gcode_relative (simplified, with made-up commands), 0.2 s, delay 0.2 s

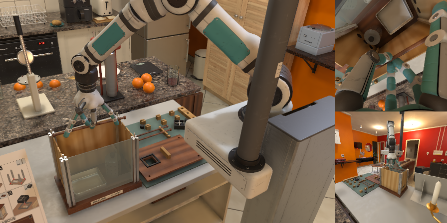R 515 387 273, 0 1 -100, 100 -4 0, 5, tips 0 -10 146, 100 -32 140, 6 9 146, -7 9 146, -90 -29 145. Base. Camera -428 679 935, 70 -47 -53, -54 -84 5

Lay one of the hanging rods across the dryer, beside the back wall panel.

G91 G1 X0.5 Y1.5 Z-4.2 A1.6 B-0.5 C0.4 S0.0
